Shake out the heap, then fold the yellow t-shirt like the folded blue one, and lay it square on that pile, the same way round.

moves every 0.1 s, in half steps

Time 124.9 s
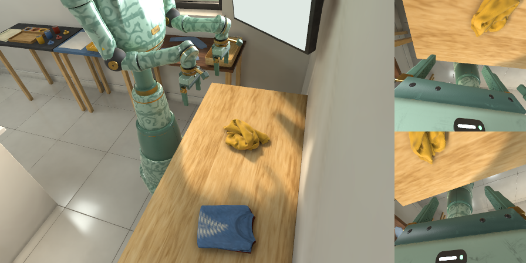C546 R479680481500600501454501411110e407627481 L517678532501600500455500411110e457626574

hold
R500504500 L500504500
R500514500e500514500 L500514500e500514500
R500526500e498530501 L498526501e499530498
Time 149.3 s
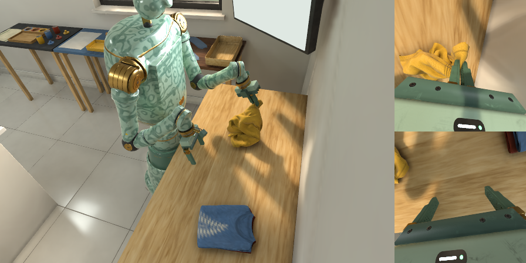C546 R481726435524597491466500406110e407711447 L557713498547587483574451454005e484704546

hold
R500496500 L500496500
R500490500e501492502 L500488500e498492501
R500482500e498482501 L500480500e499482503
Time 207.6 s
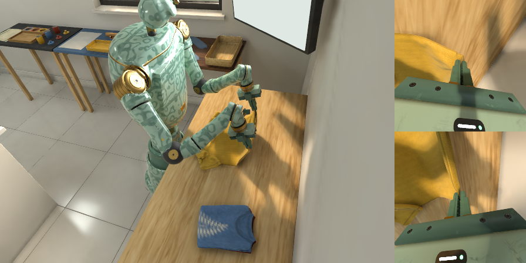C546 R539726442536593495589465471004e458697414 L556726506531593482590465475003e486714547

R456474505496504491500 L471472500500502488500
R452474507496504491500 L469472501501502490500e480508510
R452474507495506492500 L468472502499504491500e483508514
R449474507495506492500 L468472502498504489500e484510515
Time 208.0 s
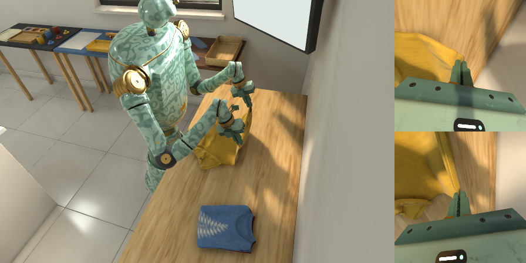C546 R529720443542590491585457469004e450698410 L550720506538590481587457474003e481716549

R451476506496504491500 L468476502498502489500e483508511
R471486502 L479484501
R491494501
R500500500
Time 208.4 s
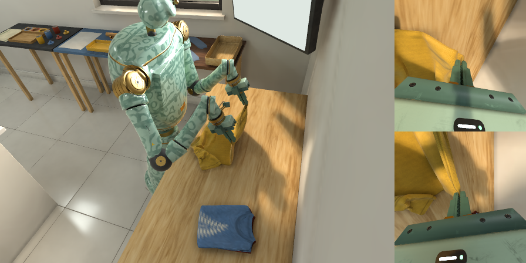C546 R522716444546588488582453468004e446699408 L545716507542588479584453473003e479717550

hold
hold
hold
hold
hold
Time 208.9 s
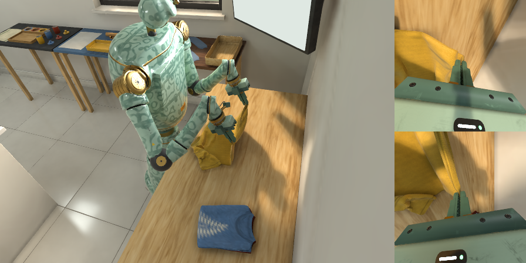C546 R522717444546588488582453468004e446699408 L545717507542588480584453473003e479717550

hold
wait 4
R500496500e501490494 L500496500
R500488500e502480492 L499488498e502490503
R498482501e502472492 L499480498e501482504
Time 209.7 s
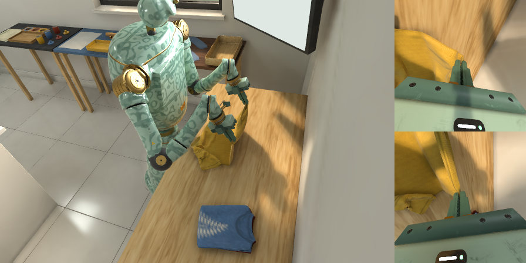C546 R522715444546588488582453468004e447697407 L545715506542588480584453473003e479716550

R498476501e500464493 L498476501e501476504
R500468500e498458494 L498470501499502498500e499470506
R498462501e498452494 L498462501e499462506
R498456501e498446494 L498456501e500458500
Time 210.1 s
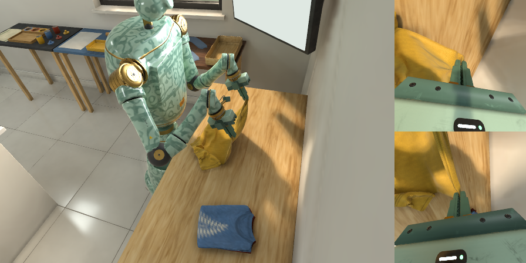C546 R522708444546588488582453468004e447688405 L545707507543588479584453473003e479709550

R500450500e501444494 L500452500e500454493
R498450501e501444494 L500450500e497454488
R500454500e498448497 L500454500e496456493
R500458500e496452498 L498458501e495456496
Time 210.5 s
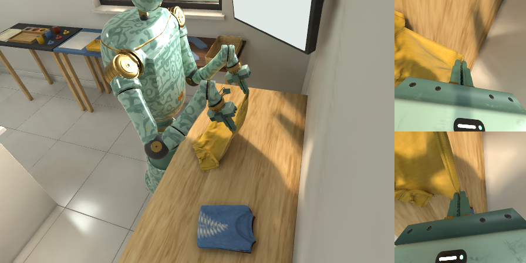C546 R522697444546588488582453468004e447676404 L545697506543588479584453473003e478699549

R498458501499502498500e496452498 L498458501e496456498
R498458501e496452498 L498458501e498456501
R500458500e497452499 L500458500e501456504
R500458500e497452499 L500458500e502456503
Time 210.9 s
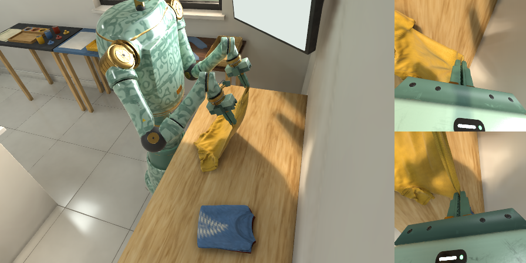C546 R522689444546588488582452468004e446665404 L545689507543588479584453473003e477690549

R500460500e496454498 L500460500e501458504
R500460500e494456499 L498462501e502458506
R498458501e497454499 L498460501e501458504
R498460501e497454499 L500458500e501458502
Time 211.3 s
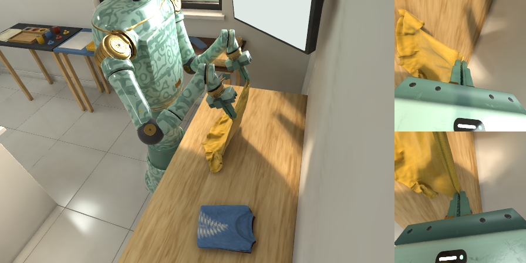C546 R522679444546588488582452468004e446655404 L545679507543588479584453473003e477680550

R500460500e497454499 L500458500e501458502
R500460500e497456499 L498460501e501458504
R500456500e497454499 L498458501e501458502
R498458501e499454498 L500458500e501456502
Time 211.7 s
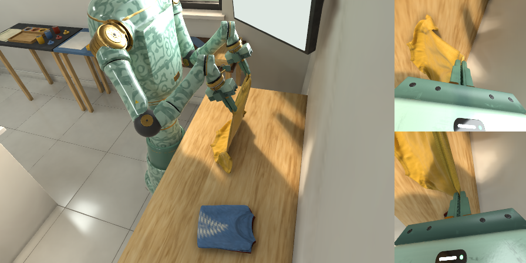C546 R522670444546588488582452468004e446645404 L545670507543588479584453473003e477671550

R498460501e497456499 L500460500e501458502
R500460500e497458499 L500462500e502458503
R500458500e499454498 L498458501e502458499
R498458501e499454498 L498458501e502458499
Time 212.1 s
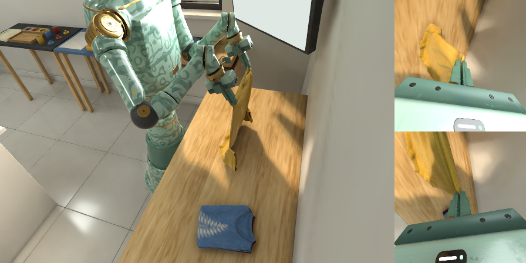C546 R522662444546588488582452468004e445635403 L545661507543588479584453473003e477662550

R498460501e499458498 L500460500e501458502
R500462500e497458499 L500462500e502460503
R500460500e499456498 L498458501e503458501
R500460500e499456498 L498460501e501458502
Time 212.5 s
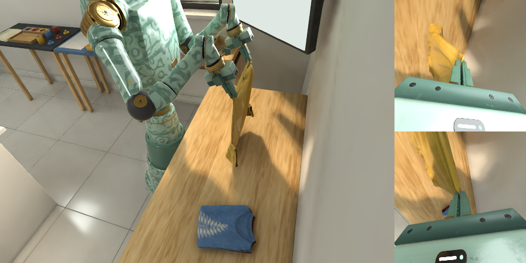C546 R522653444546588488582452468004e445626403 L545653506543588479584453473003e477653551

R499460498e499456498 L500460500e500458500
R497458499e499456498 L498460501e501458497
R498458501e501456497 L498458501500500500500e498458494
R500460500e502456499 L500460500e497458492
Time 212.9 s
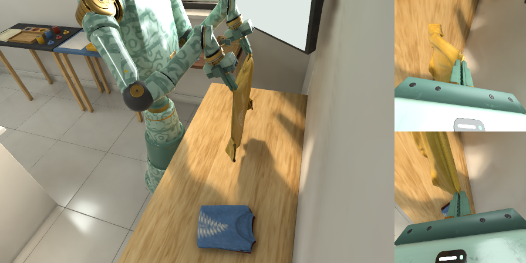C546 R522645444546588488582452468004e445616403 L545645507543588479584453473003e477644550

R500460500e500458500 L500460500e497458495
R498460501e499456498 L498460501e497458499
R498458501e501454497 L498458501e500458500
R500458500e501454497 L500458500e502458499
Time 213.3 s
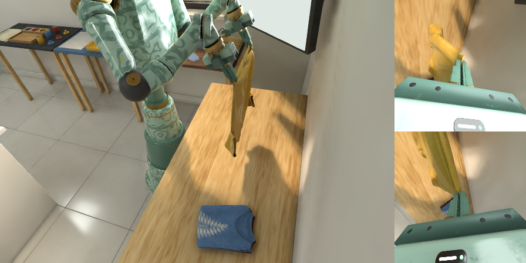C546 R522635444546588488582452468004e445606402 L545635507542588479584453473003e476635549

R500460500e499456498 L500460500e501460502
R500462500e499456498 L500460500e502460503
R498462501e499456498 L498462501e502460506
R498468501e497458499 L498468501e502462511
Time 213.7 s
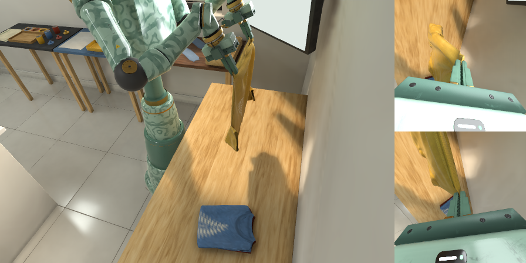C546 R522627444546588488582452468004e445596402 L545627506542588479584453473003e476626550

R498474501e499466498 L498476501e501468509
R500482500e501476497 L498482501e501480504
R500488500e501484497 L500488500e502488499
Le501496497
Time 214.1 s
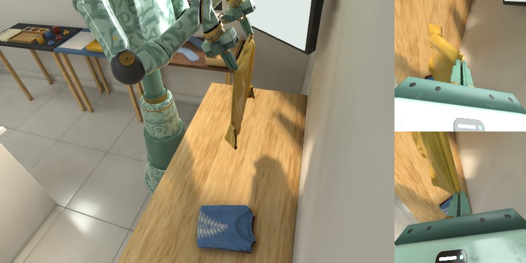C546 R522624444546588488582452468004e445591402 L545624507542588479584453473003e476622552

hold
hold
hold
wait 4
R527496490496500491500 L526498493498500489500e512498514
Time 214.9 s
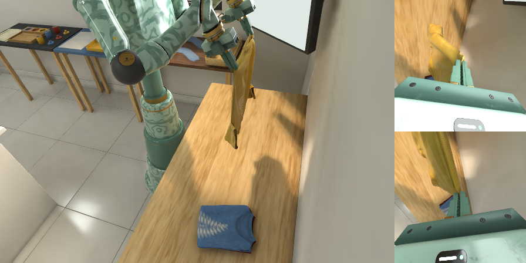C546 R522624444546588488582452468004e445591401 L545624506542588479584453473003e476622551

R543510482496500486500 L544512490496500483500e521502532
R501584497505500508500 L502584506503500505500e490514543
R459634515510498527500 L459634517510502527500e466520539
R505524497500500500500 L504526499500500500500e505500516
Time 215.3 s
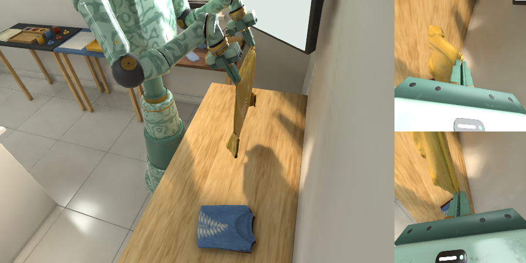C546 R525636442544589489583455467004e443596404 L548636506542589481584454472003e475624559

R563404476490502470500 L564404477489498472500e551480491
R513476494498500494500 L514474496497500495500e513494494
R442596521509498528500 L442596521510502527500e455518512
R484522505502500506500 L484522505502500503500e489506505
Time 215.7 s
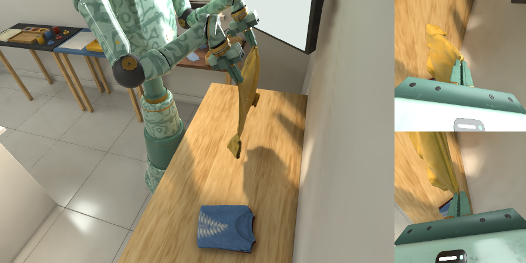C546 R525640442543590490584456467004e443596404 L548640506540590481585456471003e476624559

R553402482490502473500 L552402481490498473500e543482486
R509478496499500496500 L511478498498500497500e510494493
R444594520510498527500 L445596522510502527500e457518514
R486522504501500504500 L487522506502500503500e490506507
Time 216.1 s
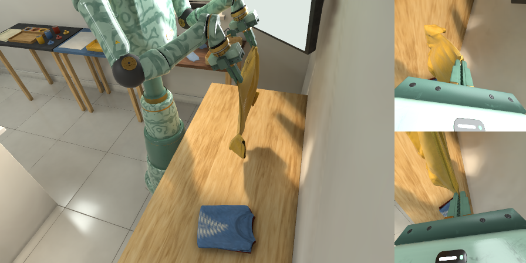C546 R524640442543590490584457467004e443596404 L548640506540590481585456471003e476624559

R555396478489502472500 L553396479490498470500e547480484
R520436494497500488500 L519436492495500489500e519488481
R453538519508500519500 L452538517506502520500e462512493
R450540516 L452538517
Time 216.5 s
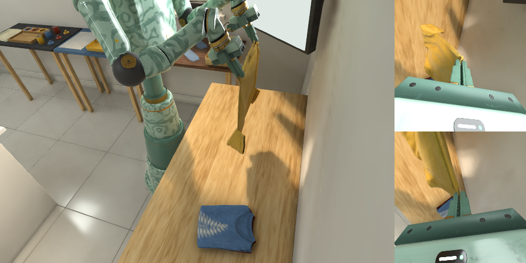C546 R526633442546588488582453467004e444594403 L549633506543588479584453472003e477623557

R488488503499500503500 L488488503501500502500
R506476498 L506478498
hold
hold
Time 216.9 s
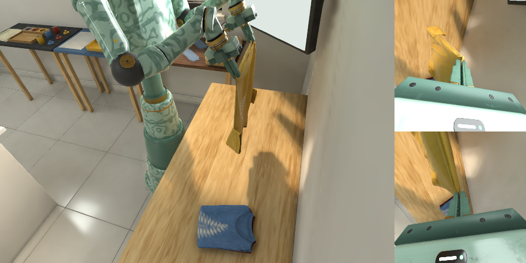C546 R524631442545589488583454467004e444593403 L548631506542588480584453472003e476623555

hold
hold
hold
hold
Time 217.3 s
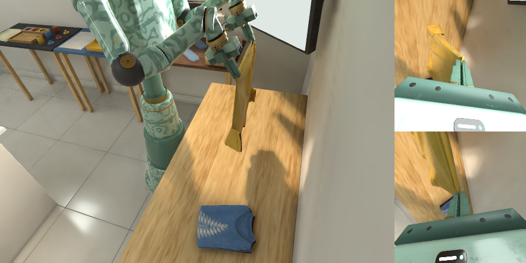C546 R524631442545589488583454467004e444593403 L548631506542588480584453472003e476623555

hold
L500498500
hold
hold
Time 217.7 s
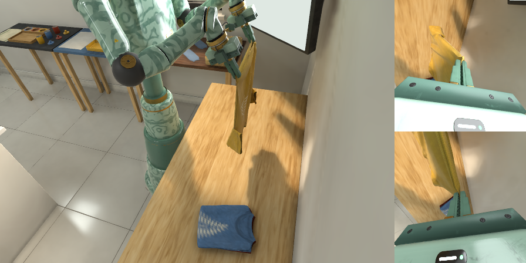C546 R525631442545589488583454467004e444593403 L548631506542588480584453472003e476623555

hold
hold
hold
hold
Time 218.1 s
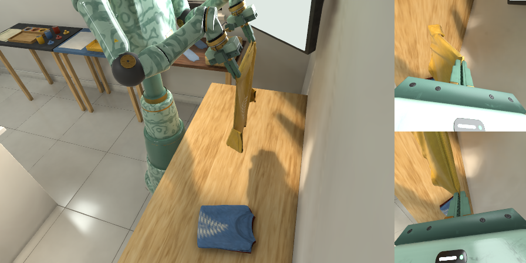C546 R524631442545589488583454467004e444593403 L548631506542588480584453472003e476623555

hold
hold
hold
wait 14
B498500500
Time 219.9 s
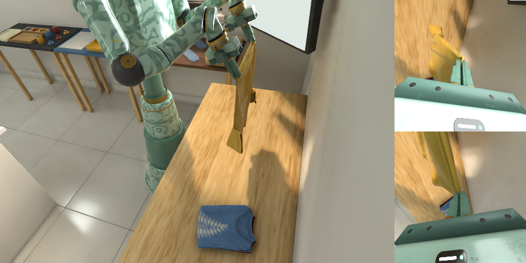C546 R524631442545589488583454467004e444593403 L548631506542588480584453472003e476623555

B490500500
B479501500
B467502500
B457502500
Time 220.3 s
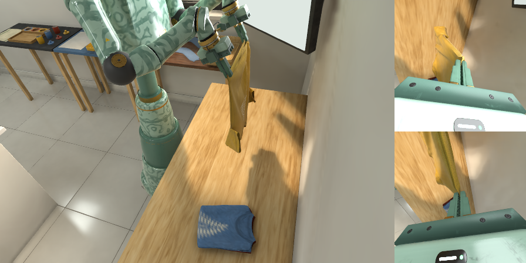C546 R515632446544589488583454467004e436593406 L538632510542589480584454472003e468622558

B448503500
B441503501
B438503501
B436503500
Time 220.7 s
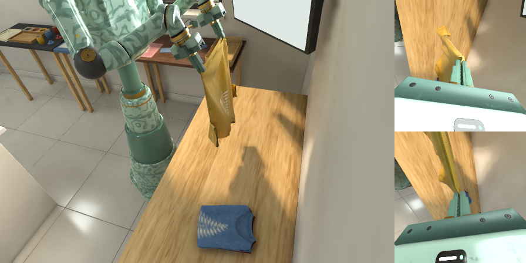C546 R491631457545589488583454468004e413593416 L514631521542588480584453472003e445623568

B438503500
B439503500
B445503500
B453503500
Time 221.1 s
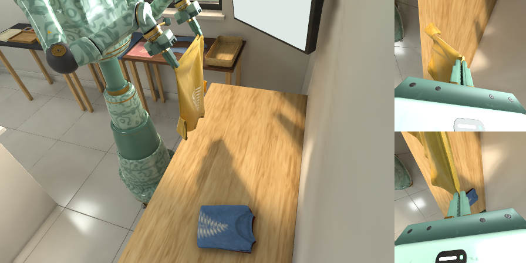C546 R466631467545588488583454468004e389593426 L490631531543588480584453472003e421623578

B462502501
L506502498 B474501501
B486501500
hold
